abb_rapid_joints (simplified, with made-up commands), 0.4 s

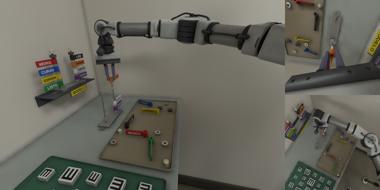R joints 12 100 -93 54 -80 94 -107, 885 171 204, 0 0 -100, 52 85 0, 18. Torso joints 657. Camera 256 467 381, 73 -57 -38, -63 -78 -5
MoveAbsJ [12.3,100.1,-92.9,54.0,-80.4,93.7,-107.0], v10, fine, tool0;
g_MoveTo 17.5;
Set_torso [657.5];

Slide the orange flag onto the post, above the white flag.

MoveAbsJ [12.4,99.7,-93.1,54.4,-80.6,93.2,-106.8], v20, fine, tool0;
g_MoveTo 0.0;
